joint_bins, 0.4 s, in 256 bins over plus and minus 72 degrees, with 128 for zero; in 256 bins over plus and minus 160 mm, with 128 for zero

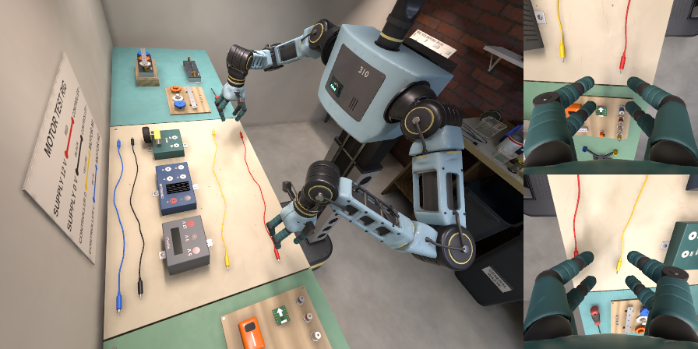R joints 19 51 -26 127 54 -106 45, 393 -249 155, 9 0 -100, 100 1 9, 40, tips 19 -28 131, 19 28 131, -19 28 131, -19 -28 131. L joints 11 55 -16 126 56 -103 39, 393 284 155, 9 0 -100, -100 0 -9, 39, tips 19 28 131, 19 -28 131, -19 -28 131, -19 28 131. Torso joints 765. Base. Camera 649 493 703, -37 -57 -74, -92 35 18

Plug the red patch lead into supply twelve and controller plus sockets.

128 128 128 129 128 128 129 92 128 128 128 128 128 128 128 128 128 128 128 128 127 129 129 129 128 129 128 89 128 128 128 128 128 128 128 128 128 128 128 128 128 145 104 127
